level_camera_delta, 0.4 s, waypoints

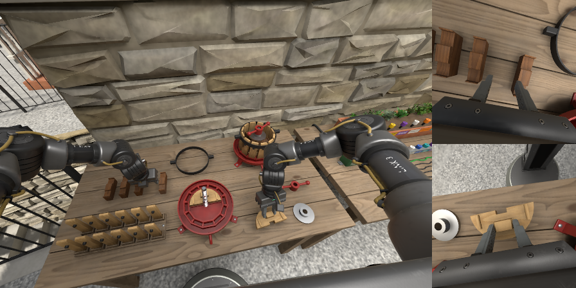R 226 712 267, 9 95 -30, -96 0 -29, 38. L -318 701 407, -5 97 26, 98 0 18, 48. Base. Camera 776, 0 73 69, 100 0 0

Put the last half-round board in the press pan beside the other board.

R453472441500422500487 L499500500500500500500 B500500500
